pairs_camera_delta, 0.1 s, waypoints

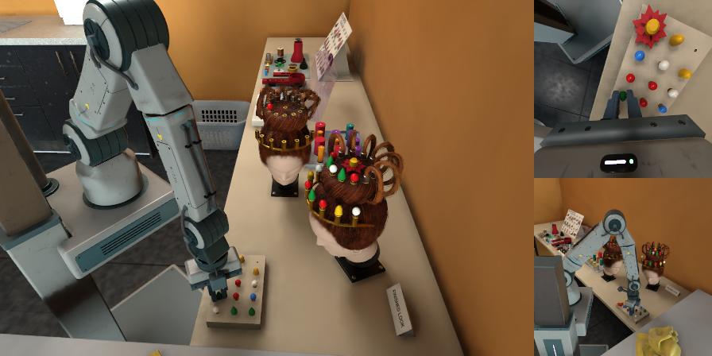R -112 268 788, 2 79 61, 93 -24 27, 13. Base. Camera 674, -2 -79 -61

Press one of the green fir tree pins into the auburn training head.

position x=+0 y=-21 z=-15 rotation rx=+0.0 ry=+0.4 rz=+0.3 grip=-13 | base forward=+0 left=+0 turn_left=+0.0
